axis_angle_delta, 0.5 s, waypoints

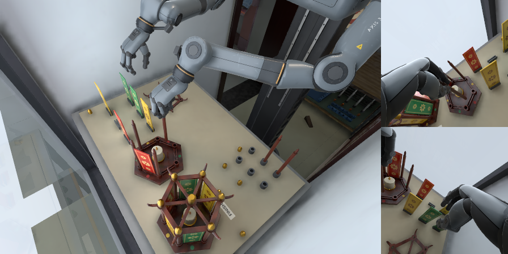R 584 -269 266, -1 1 -100, 100 0 -1, 34, tips 17 22 124, 26 72 125, 6 72 124, -13 41 67. L 614 -50 242, 4 0 -100, -100 1 -4, 2, tips 17 -37 123, 24 -56 125, 6 -54 124, -13 -42 57. Base. Camera 827 353 748, -39 -47 -79, -80 60 4

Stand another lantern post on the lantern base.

right position: 0.0 0.0 0.0; rotation: 0.90 0.35 0.26 0.1; gripper: 3.4; thumb: 0.0 0.0 -0.1; index: 0.0 0.0 0.0; middle: 0.0 0.0 0.0; ring: 0.0 0.0 0.0
left position: 1.6 -4.1 -1.8; rotation: -0.24 -0.12 -0.96 3.1; gripper: 0.0; thumb: 0.2 -1.4 -0.5; index: -0.1 0.9 -0.3; middle: 0.0 0.7 -0.4; ring: 0.0 0.1 0.1
base: 0.0 0.0 0.0
